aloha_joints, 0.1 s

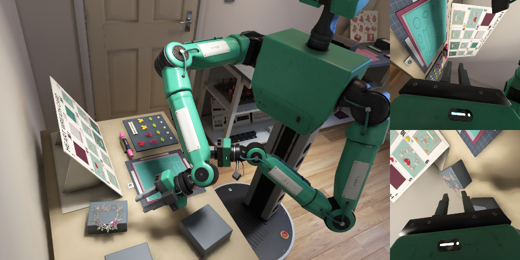R joints 95 5 -124 82 -131 84 -123, 725 -68 958, 68 -47 -57, -24 60 -77, 33. L joints 14 17 -58 124 -2 -40 120, 444 -122 971, 61 -76 -21, 23 -8 97, 17. Torso joints 691. Base. Camera 1045 343 1666, -61 -50 -62, -71 69 14
[0.240, 0.296, -1.012, 2.159, -0.036, -0.697, 2.098, 0.16, 1.660, 0.082, -2.168, 1.438, -2.286, 1.471, -2.143, 0.30, 0.691, 0.000, 0.000, 0.000]

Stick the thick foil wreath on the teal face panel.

[0.241, 0.296, -1.012, 2.159, -0.035, -0.696, 2.098, 0.16, 1.664, -0.033, -2.264, 1.314, -2.320, 1.473, -2.334, 0.30, 0.691, 0.000, 0.000, 0.000]
